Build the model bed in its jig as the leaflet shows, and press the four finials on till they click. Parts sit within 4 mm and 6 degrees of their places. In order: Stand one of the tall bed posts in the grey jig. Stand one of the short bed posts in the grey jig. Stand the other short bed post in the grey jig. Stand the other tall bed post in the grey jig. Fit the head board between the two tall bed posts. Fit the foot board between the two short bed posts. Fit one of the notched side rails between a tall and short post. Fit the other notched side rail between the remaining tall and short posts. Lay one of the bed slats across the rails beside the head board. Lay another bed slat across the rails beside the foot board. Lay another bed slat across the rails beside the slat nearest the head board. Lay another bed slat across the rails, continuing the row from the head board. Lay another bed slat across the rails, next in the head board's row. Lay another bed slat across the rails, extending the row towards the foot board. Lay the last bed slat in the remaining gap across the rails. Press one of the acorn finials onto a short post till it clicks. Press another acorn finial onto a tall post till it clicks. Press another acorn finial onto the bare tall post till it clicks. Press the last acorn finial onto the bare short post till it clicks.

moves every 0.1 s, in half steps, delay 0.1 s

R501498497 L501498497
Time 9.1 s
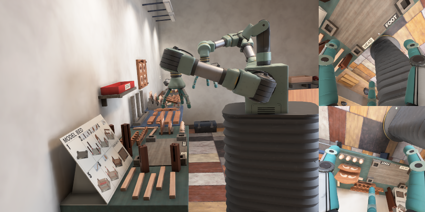C510 R573541648500600500464500407142t500418647i571541647m429541647e641471664 L522556577500600500536500593142t500582647i571459647m429459647e516497506

B501498501
B504491503
B509482507
B513473511
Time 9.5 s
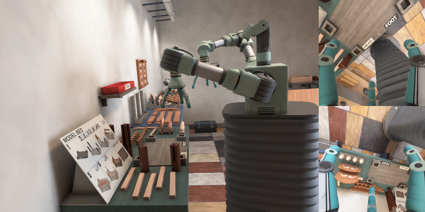C510 R572540649500600500465500406142t500418647i571541647m429541647e641471665 L521556577500600501535499594142t500582647i571459647m429459647e516497507

B518465514
B521457517
B525450519
B527445521
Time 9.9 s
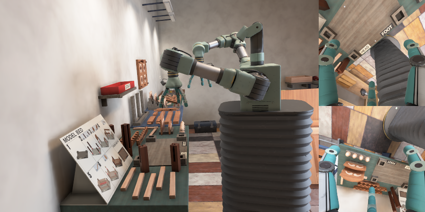C510 R565541665500600500469500405142t500418647i571541647m429541647e634471681 L518556591500600500531500595142t500582647i571459647m429459647e516497519

B530441523
B531438525
B532436525
B532436525
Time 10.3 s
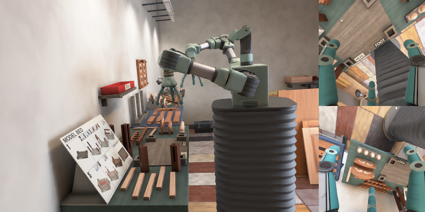C510 R554541688500600500475500403142t500418647i571541647m429541647e622471708 L512556611500600500525500597142t500582647i571459647m429459647e515497538

B532437525
B531439524
B529443522
B526448520
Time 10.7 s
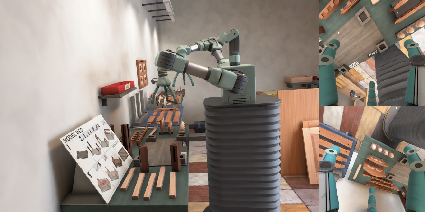C510 R541541712500600500482500402142t500418647i571541647m429541647e607471736 L504556632500600500518500598142t500582647i571459647m429459647e512497559

B522454518
R505494493 B519461516
B515469513
B511478509
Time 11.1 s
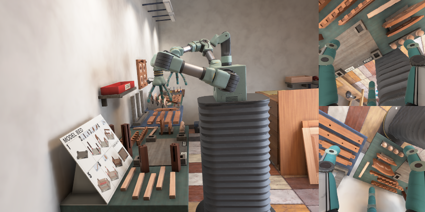C510 R530541728500600500487500401142t500418647i571541647m429541647e594471756 L497556646500600500513500599142t500582647i571459647m429459647e509497574

B507487505
hold
hold
hold
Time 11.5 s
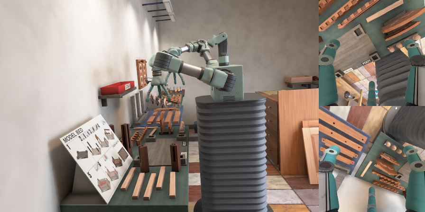C510 R527541731500600500488500401142t500418647i571541647m429541647e590471763 L495556649500600500512500599142t500582647i571459647m429459647e508497579

hold
hold
hold
hold
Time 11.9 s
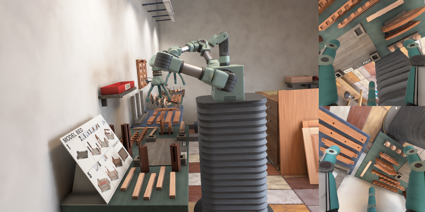C510 R528541731500600500488500401142t500418647i571541647m429541647e590471763 L495556649500600500512500599142t500582647i571459647m429459647e508497579

hold
hold
R503496496t500506500i495497500m505497500 L495488476500494500500t500494500i495503500m505503500
Rt500512500i490494500m510494500 L486482453500484500500t500488500i489506500m511506500
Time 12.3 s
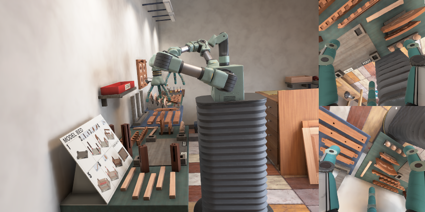C510 R527541731500600500488500401142t500418647i571541647m429541647e590471763 L495556649500600500512500599142t500582647i571459647m429459647e508497579

R502498499t500511500i490494500m510494500 L471486418500472500500t500488500i490506500m510506500
Rt500509499i491495499m509495499 L462500392500464500500t500491500i491505500m509505500
Rt500506500i491495500m509495500 L453510369500458500500t500494500i491506500m509506500
Rt500505500i490495500m510495500 L452514361500456500500t500495500i490506500m510506500
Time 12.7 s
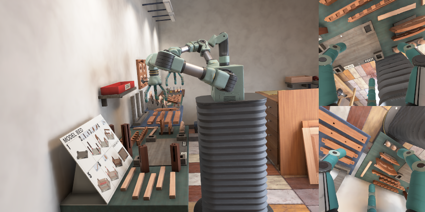C510 R527541731500600500488500401119t500432647i558534647m442534647e590471763 L490555635500600500495500600120t500568647i559466647m441466647e509497569

Rt500506500i490494500m510494500 L450514358500454500500t500495500i490505500m510505500
Rt500507500i490494500m510494500 L451516359500454500500t500493500i490505500m510505500
Rt500508500i490494500m510494500 L451516359500452500500t500493500i490506500m510506500
Rt500508500i490494500m510494500 L449516360498452501500t500492500i490506500m510506500
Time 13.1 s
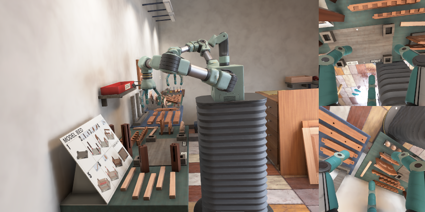C510 R527541731500600500488500401096t500439647i547527647m453527647e590471763 L481558610501600501467500594097t500561647i547473647m453473647e515500550

Rt500508500i490494500m510494500 L443514361498452501500t500492500i490506500m510506500
Rt500508500i490494500m510494500 L433514368498450501500t500491500i490506500m510506500
Rt500509500i490494500m510494500 L415516386498448501500t500491500i490506500m510506500
Rt500510500i495497500m505497500 L398520410498446501500t500491500i495503500m505503500
